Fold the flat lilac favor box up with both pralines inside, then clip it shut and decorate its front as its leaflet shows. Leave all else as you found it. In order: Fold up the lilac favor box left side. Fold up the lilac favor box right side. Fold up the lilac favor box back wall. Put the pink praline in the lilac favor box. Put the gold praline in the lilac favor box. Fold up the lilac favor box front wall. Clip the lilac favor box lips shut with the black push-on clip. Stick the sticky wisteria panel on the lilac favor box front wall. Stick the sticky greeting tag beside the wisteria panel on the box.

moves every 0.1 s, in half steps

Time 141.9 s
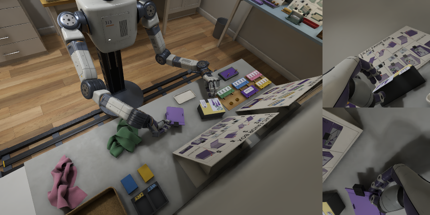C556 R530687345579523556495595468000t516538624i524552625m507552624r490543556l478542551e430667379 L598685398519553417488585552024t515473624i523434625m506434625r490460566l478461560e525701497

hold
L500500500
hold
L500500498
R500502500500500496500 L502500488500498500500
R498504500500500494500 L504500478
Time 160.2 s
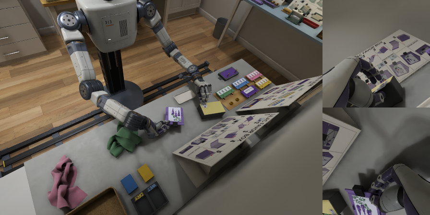C556 R529688345581517556502595468000t514538624i523551625m506552625r490543556l478542551e427671380 L583685387520553418487585551024t515473624i524434625m507434625r491460566l479461559e538694512

L500500498
Lt500495500i500505500m500505500
L500500498t500496500i500505500m500505500
Lt500496500i500505500m500505500
Lt500496500i500505500m500505500
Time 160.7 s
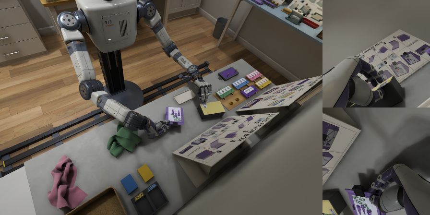C556 R529688345581517556502595468000t514538624i523551625m506552625r490543556l478542551e427671380 L583685387520553418487585551008t515466624i524442626m507442625r491460566l479461559e538694512

L500498500t500496500i500505500m500505500
Lt500495500i500505500m500505500
Lt500495500i500505500m500504500
Rt502512496 Lt500495500m500503500
Lt500496499i499502499m500502499
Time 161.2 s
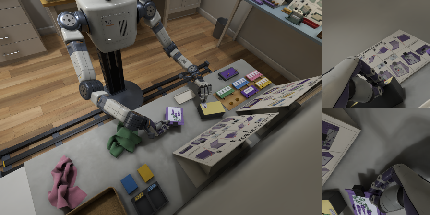C556 R529688345581517556502595468000t515538624i523551625m506552625r490543556l478542551e427671380 L583685387520553418487585551000t515461625i524448626m507448626r491460566l479461559e538694512

Lt501492497i499504498m499504498r499500498l500500498
Lt501488495i498505497m499506496r500500497
Lm499505497r500500497l501500497
L500498500t501488496i499506498m500506497r500500497e516490508
Lr500500497l501499498e536474521
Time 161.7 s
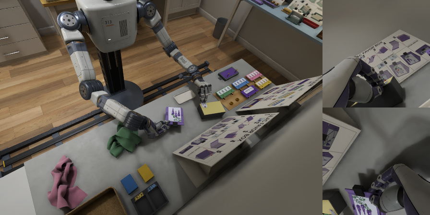C556 R529688345581517556502595468000t515538624i523551625m506552625r490543556l478542551e427671380 L583685386520553418487585551000t515460624i524448625m506449625r490460562l479461556e539693512

Lr500500497l500500498e544464525
Li498506498r500500497l500500498e536466519
Le524476512
Lr500499497l500499498e516484506
hold
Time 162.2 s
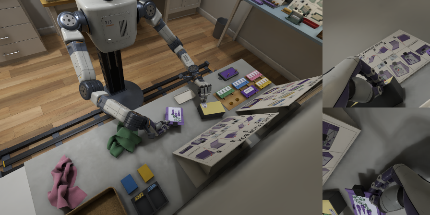C556 R529688345581517556502595468000t515538624i523551625m506552625r490543556l478542551e427671380 L583685387520553418487585551000t515460624i524449626m507449625r490460558l479460553e547686517

L500500500e508492502
Lr499499499l500499499e508492504
hold
L500500500
L500496500r500499499l500499499
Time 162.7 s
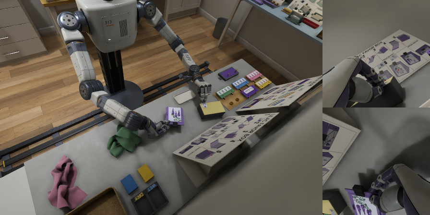C556 R529688345581517556502595468000t515538624i523551625m506552625r490543556l478542551e427671380 L583685387520553418487585551000t515460624i524449626m507449625r490458557l478459552e549684517

L500492498
L500486498
L502480496
L502480492
L504480492
